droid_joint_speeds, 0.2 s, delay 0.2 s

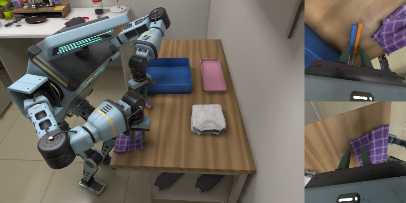R joints 132 38 -91 109 95 -91 -39, 495 -152 55, 1 0 -100, -94 -34 -1, 32. L joints 151 32 -110 130 -77 72 65, 376 109 44, 0 0 -100, -47 -88 0, 32. Torso joints 267. Base. Camera 871 -722 874, -34 66 -67, 91 42 -5

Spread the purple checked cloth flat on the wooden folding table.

[0.00, 0.00, 0.00, 0.00, 0.00, 0.00, 0.00, 0.71, -0.01, -0.25, 0.04, -0.16, 0.04, -0.03, -0.62, 0.71, -0.002, 0.000, 0.000, 0.00]
